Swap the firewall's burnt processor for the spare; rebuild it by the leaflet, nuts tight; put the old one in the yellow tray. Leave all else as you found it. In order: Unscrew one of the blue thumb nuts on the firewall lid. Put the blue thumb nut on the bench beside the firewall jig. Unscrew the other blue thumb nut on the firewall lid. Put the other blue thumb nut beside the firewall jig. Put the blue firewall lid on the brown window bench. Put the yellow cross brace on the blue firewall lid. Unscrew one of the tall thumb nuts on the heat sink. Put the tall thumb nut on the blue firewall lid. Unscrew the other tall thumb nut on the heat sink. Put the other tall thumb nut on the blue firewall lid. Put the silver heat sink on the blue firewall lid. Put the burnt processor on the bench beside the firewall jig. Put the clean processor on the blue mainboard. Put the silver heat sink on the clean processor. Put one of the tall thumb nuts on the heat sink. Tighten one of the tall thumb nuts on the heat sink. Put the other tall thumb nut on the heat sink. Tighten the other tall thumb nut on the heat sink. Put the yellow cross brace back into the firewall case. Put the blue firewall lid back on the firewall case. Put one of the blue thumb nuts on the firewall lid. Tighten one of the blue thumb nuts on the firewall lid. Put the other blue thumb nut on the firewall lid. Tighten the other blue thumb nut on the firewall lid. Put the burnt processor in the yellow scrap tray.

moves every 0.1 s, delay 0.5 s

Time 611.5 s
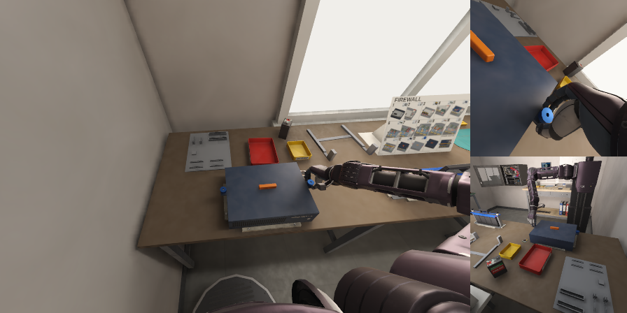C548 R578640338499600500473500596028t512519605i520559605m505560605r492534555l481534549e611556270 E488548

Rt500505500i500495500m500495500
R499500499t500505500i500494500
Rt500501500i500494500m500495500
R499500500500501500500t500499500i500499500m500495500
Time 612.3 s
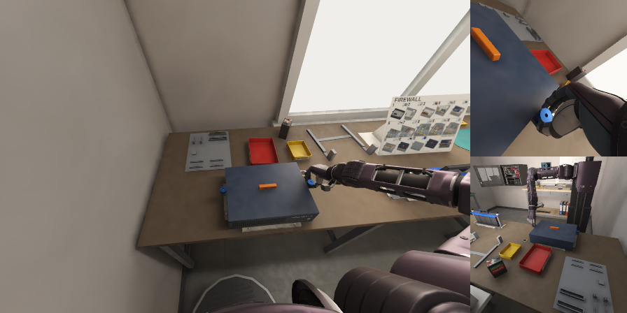C548 R578640338500600500471500596020t512522605i520555606m505555605r492534556l482533550e611556270 E488548

R499500500500535499500t502513497i499492498m500494498r500500498l501500498
R499500500500543500500t503513496i499490497m500493497r500500498l501500498
R499500500501551500500t503515495m499492497r500500498l500500498
R499500500501556500500i498490497r500500498l500500498e483511529
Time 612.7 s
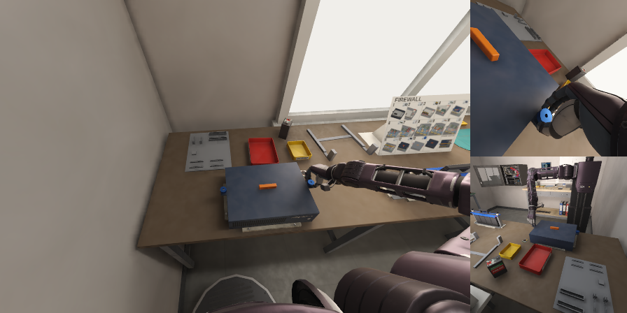C548 R578640338500600500477500597018t512523605i520554606m505555605r492534554l482533549e611556269 E488548

R499500500500557499500m499494498r500500498l500500498
R498500500499553500500t504516495r500500498
R498501500499545500500r500500498l500501498e473490538
R499500500500542500500e467478541
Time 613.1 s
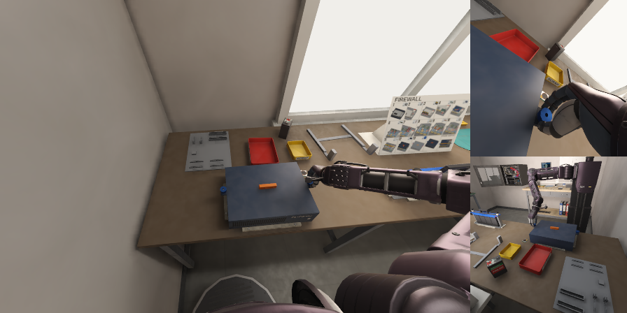C548 R578640338500600500536500593017t511524604i521554606m505554605r492534552l483533546e608557276 E488548

R500499500500547499500
R500500500499553499500r500501499l500501499
R500499500499556500500
R500499500500555500500
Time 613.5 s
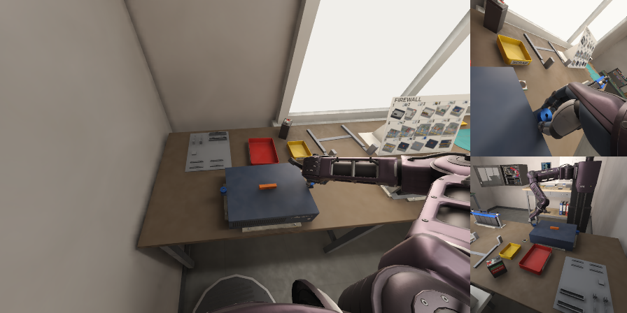C548 R578641338499600500590501543017t511524604i520554606m504554605r492533549l482533544e599559290 E488548

R499499500501537500500e479496514
R499499500500515500500t504516496r499501499
hold
Rt504514497i498491498m501495499
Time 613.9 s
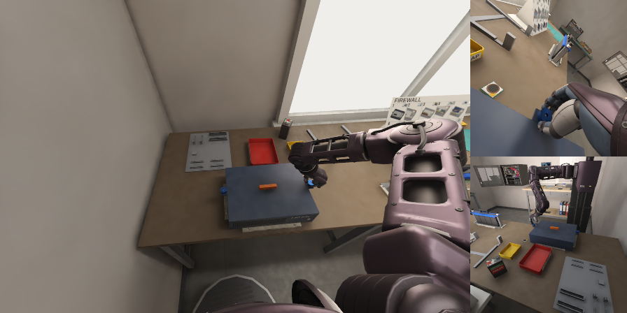C548 R578641338500600500596500473017t512524604i520554606m504553605r492534548l482535543e586553304 E488548

Rt503509498i499494498m501497499r500501500
Rt501503499i500497499m500499499
R500500500501497500500t500499500i500501500m499500500r500499500
R500500500501479500500t500497500i500503500m499503500r500499500
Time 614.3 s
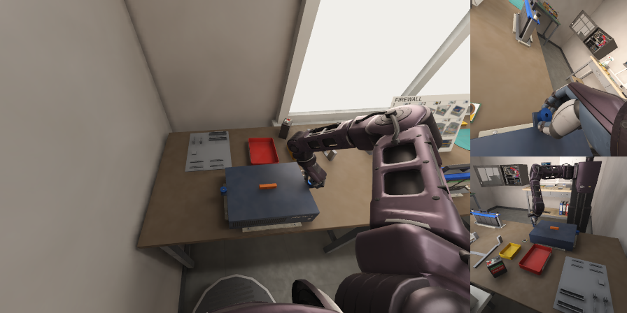C548 R578640338500600499582500442017t512524604i520554606m504553605r491535547l482535543e580552307 E488548

R500499500500458500500t500496500i500505500m500505500
R500499499500446500500
R499499499500443500500i500503500m500502500r500500501l500500501
R498500498500444500500t501500500m500501500r500499503l500499502e537507470
R498500499500444500500l500499502e544516460
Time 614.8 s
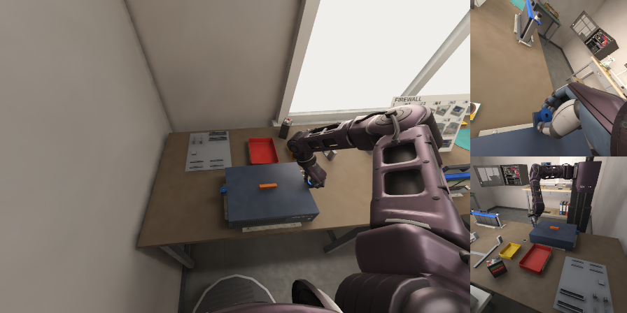C548 R578640338500600500588500453021t512521605i520556606m504555605r491535547l482535543e581551307 E488548

R499500499501443501500m501501500r500500505l501499505e546521451
R500500499501443501500r500500504l500500503
R500499499501444500500i499499500r500499503l500500502
R500499500501444500500r500500502l500500501
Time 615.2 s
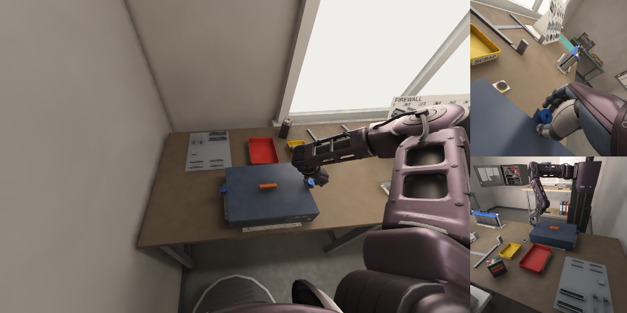C548 R578641338500600499595500531028t512519604i521560606m504559605r492534548l482534544e591549299 E488548

R501499500501451500500l500500501
R501499500500460500500l500500501
R500500500500465500500r500500501l500500501
R500499501501475501500
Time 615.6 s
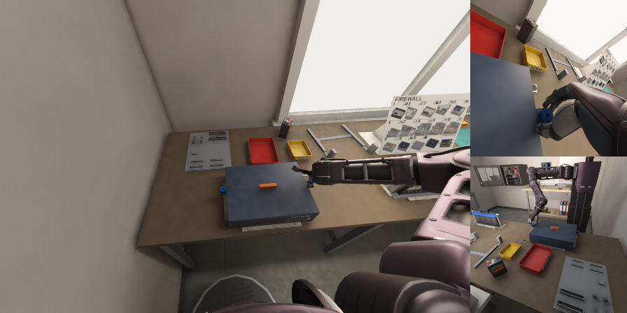C548 R577640338500600499542501591028t512519605i520560606m505560605r492533553l482534548e606555280 E488548

R500499501501488500500
Rl501499501
hold
Rt500501500i500498500m500499500
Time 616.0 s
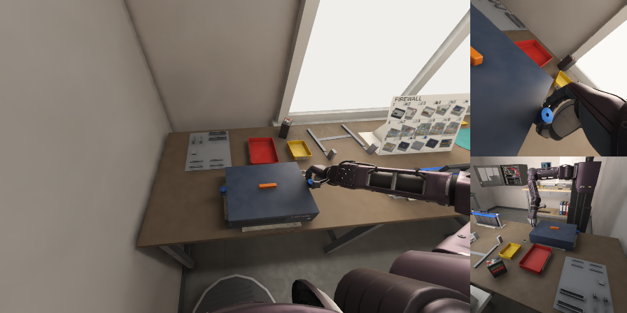C548 R578640338500600499481501598028t512519605i520559606m505560605r492534555l482533549e611556270 E488548

Rt500505500i500494500m500495500
Ri500493500
Rt500505500i500493499m500495500
R499500499500501500500t500499500i500498499m500495500
Rt500501500i500497499m500499500
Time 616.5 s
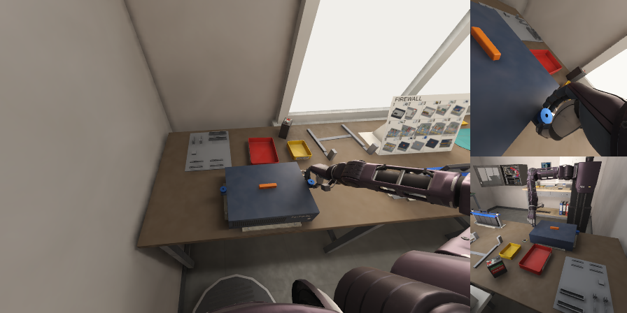C548 R578640338500600500470500596027t512519605i520559606m505560605r492533555l482532550e611556269 E488548

Rt501508498i499494499m500498499e500503497
R499500498500510500500t501514496i499491498m500496498r500500498l500500498
R499500499499524500500t501512497i499492498l501500498
R499499500500534500500t502511497i499491497m500495498r500500497l501500498
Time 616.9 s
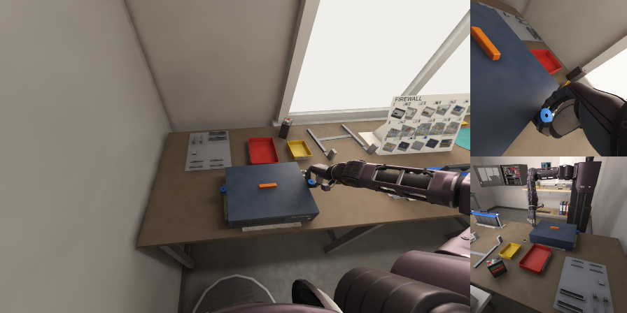C548 R578640338500600500471500596020t512521605i520555606m505554606r492533555l482532550e611556269 E488548

R499499500501542500500t503512497m499494497l501500498
R499499500501550500500t503511498m499495498r500500498
R499499500500556500500t504512497m500495498r500500498l500500498
R499499500500557499500t504514496i498491497m500495498r500500498l500500498e480513532
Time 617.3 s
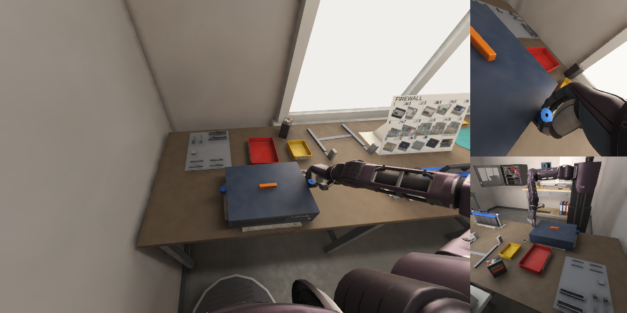C548 R578639338500600499487501599018t511524604i521554606m506555605r492533554l482533549e611557269 E488548

R498500500500554499500t504515495i498490497r500500498
R498501499499549500500t504516495i498491497r500500498l500501498e472495538
R498500500499545500500m500495498r500501498e466475543
R500499500500549499500t504514496m500494498
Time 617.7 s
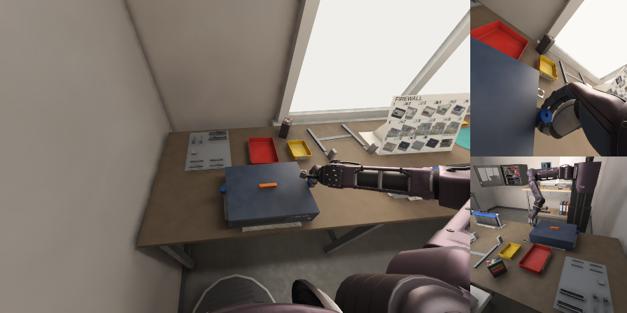C548 R578639338499600500553500585018t511523605i521554606m505554605r492533552l483533546e607557280 E488548

R500499500500554499500
R500499500500557500500
R500499500500553500500t505515496i498489497r500501499l500501499e470493521
R500498501500535500500
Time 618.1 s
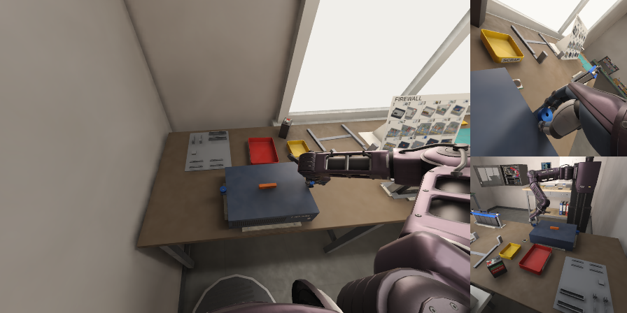C548 R578640338499600500596501528017t511524604i521554606m505554604r492533549l482533544e595556295 E488548

R499498501500514500500
hold
R500499500r499501499l500501500
Rt503512497i498492498m500496499
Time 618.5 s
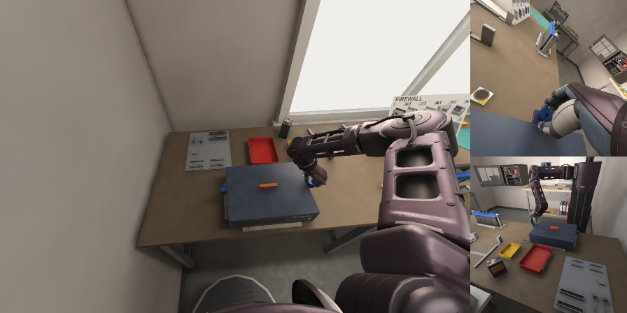C548 R578640338500600500588500453017t512523604i521554606m505553604r492534548l482534543e582552306 E488548

Rt501504499i499497499m500499499r501500500l500499500
R500499500501496500500t500499500i500501500m500501500r501499501l500499500
R500499500500477500500t500497500i500503500m500503500e504492497
R500499500500456500500t501496500i500505500m500505500
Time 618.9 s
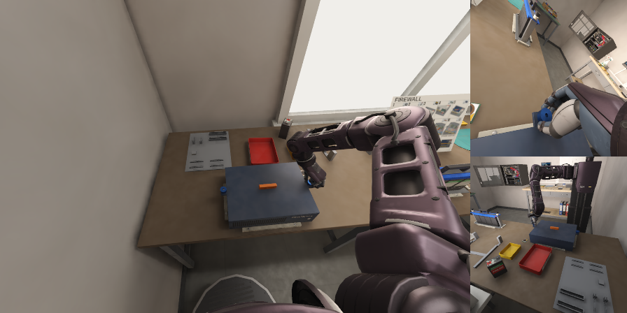C548 R578640338500600499582499443018t512523604i521554606m505554605r491536547l482535543e580552307 E488548

R499499499500446501500e521493485
R499500498500444501500i500504500m500502500r500500501l500500501
R499500498500443500500r499499503l501498502e537507469
R498500499500443500500i500501499l501499504e544516459
R498499500501443501500i499499499r499500505
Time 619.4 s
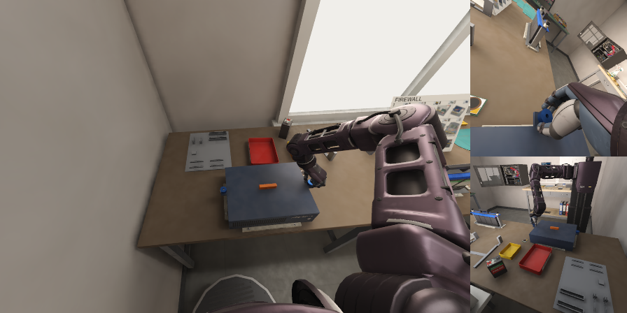C548 R579640338501600500596499472024t512520604i521557606m505557605r492535548l482534543e582549306 E488548

R500499500501444501500t500501500l500500502
R499500499501443500500m500501500l500500501
R500499499501444500500r500500502l500500501
R501499500501452500500l500500501
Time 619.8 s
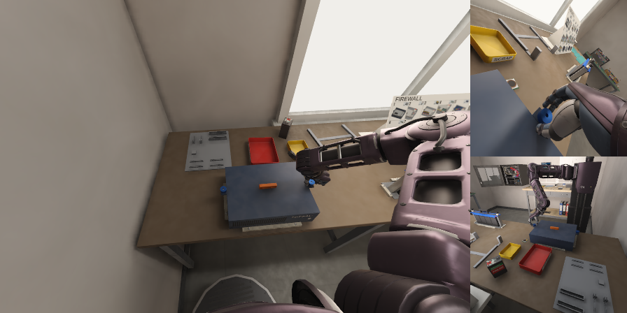C548 R578640338500600499586501552029t512518604i521561606m505559605r492534550l482533545e597551293 E488548

R501500500500461500500l500500501
R500500500500466500500l500500501
R500499501501476501500l500500501
R500499501501489501500l500500501
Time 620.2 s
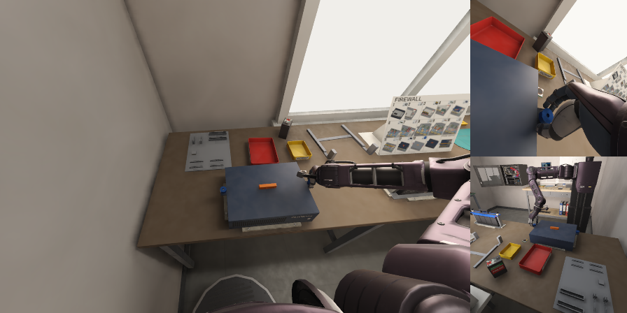C548 R578640338500600499521501598028t512519604i520560605m505560605r491534554l482533547e609554276 E488548

hold
Rl501500501
Rt500502500i500499500m500498500
Rt500505500i500496500m500496500
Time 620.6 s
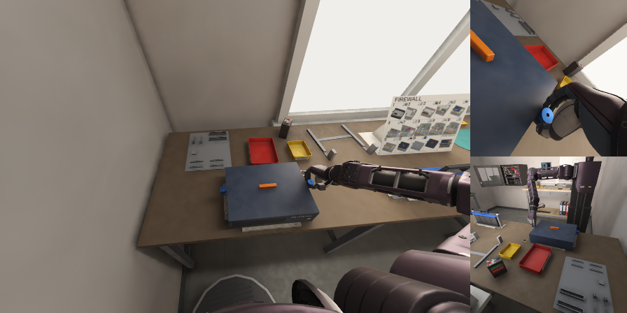C548 R578640338500600500473500596028t512519604i520560605m505560605r491534555l482533549e611556269 E488548

R499499499m500496500
Rt500504500i500496500m500496500
R499499500500501499500t500499500i500496500m500496500
Rt500502500i500499500m500499500
Rt501512497i499496499m500496499r500500499l500500499e500503498
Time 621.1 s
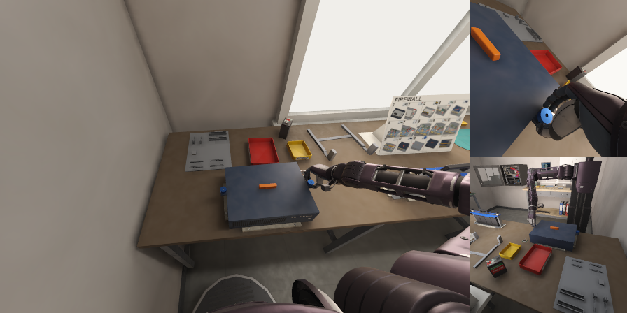C548 R578640338499600500471500596026t512520604i520559605m505559605r491534555l482533550e611556269 E488548

Rt502522492i499492497m500492496r500500497l500500498
R499500499500501500500t503526490i499489496m500490495
R499500500500511500500l501500498
R498500500500526500500i498487496m499489496r500500498l501500498
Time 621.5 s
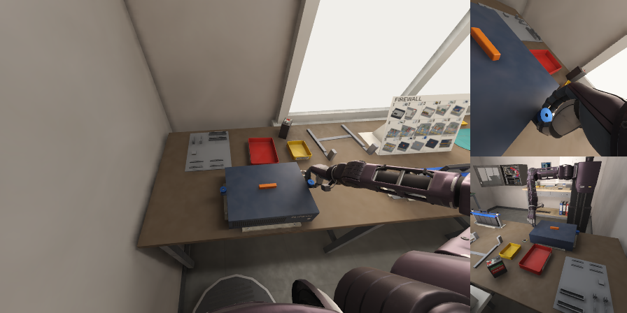C548 R578640338500600500471500596021t512522605i520556605m505555605r491534555l482533550e611556269 E488548

R498499500500537500500r500500498
R499499500500541500500r500500498l500500498
R499499501501536500500
R499499501501525500500r500500498l500500498
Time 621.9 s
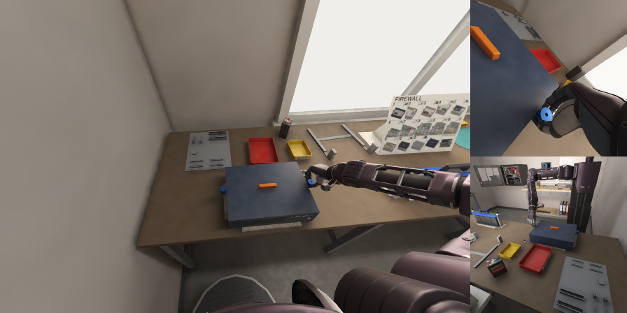C548 R578640338500600500474500596017t512525604i520555605m506554604r491534553l482533548e611556269 E488548

R499499500500518500500
R499499500500515500500
R499499500500514500500t505524490r500501498l500501499e497509502
R499499500500514500500
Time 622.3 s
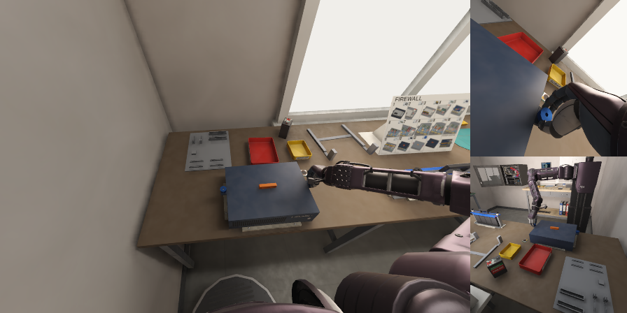C548 R578640338500600500525500597017t511525604i520555605m505554605r492534551l482533546e609557275 E488548

R500499500499520500500
R499499501500531500500
R499499501500538500500
R498500500500539500500e478494531
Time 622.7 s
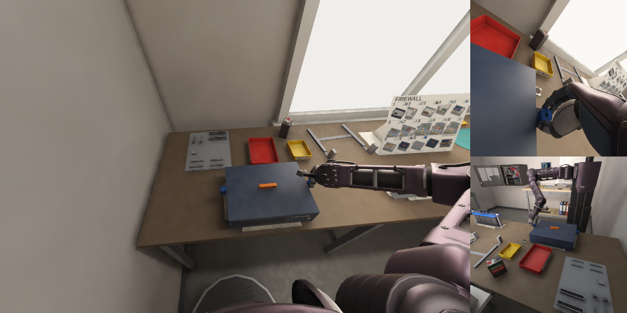C548 R578640338500600500549500587017t511525604i520555605m505554605r492534549l482533544e607558278 E488548

R499500500499538500500
R500499500499540499500e468476537
R500499500500542499500
R500499500500542499500
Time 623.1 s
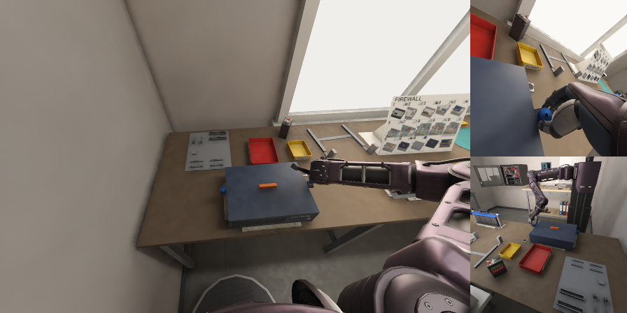C548 R578640338500600500577500564017t512525604i520555605m505553605r492534548l482534543e603561286 E488548

R500499500500542500500
R500499500500543500500e474492517
R500498500500538500500e480495513
R500498500500523500500
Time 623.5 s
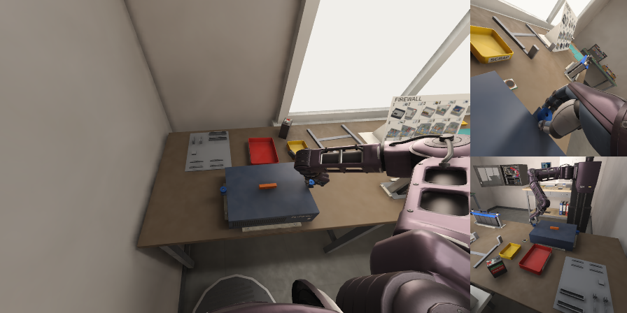C548 R578641338500600500599500513017t512525604i520555605m505553605r492534548l482534543e591554300 E488548

Rt507524491m500489495r500501499l500501499
hold
hold
Rt505517495i499492498m500493497
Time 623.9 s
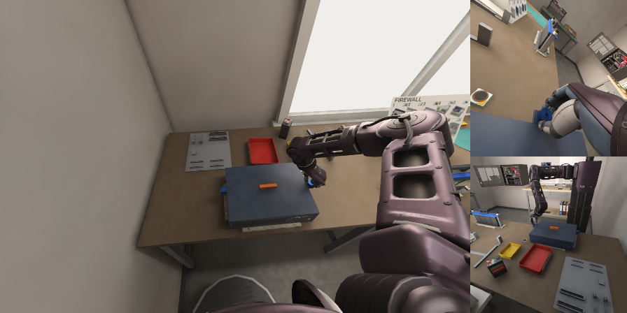C548 R578640338500600500589500454016t511525604i520555605m505554605r492534548l482534543e581551307 E488548

Rt501504499i500498499m500498499
Rt500499500i500502500m500501500
R500499499500496500500t500497500i500504500m500503500
R500499499500480500500t500496500i500505500m500504500e503493498
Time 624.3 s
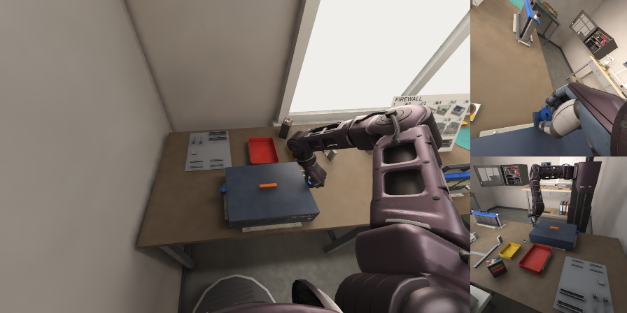C548 R578640338500600500582500443017t510525604i520554605m505554605r492535547l482535542e580552307 E488548

R499499498500462500500i500502500
R499499498500453500500t500497500r500500501l500499501e517492488
R499500498500451500500t501499500m500501500r500500503l500500502
R499500499500451501500t502500500r500499503l500499503e532504475
R498500499500451501500t502500500i500501500r500499505l501499505e537513468
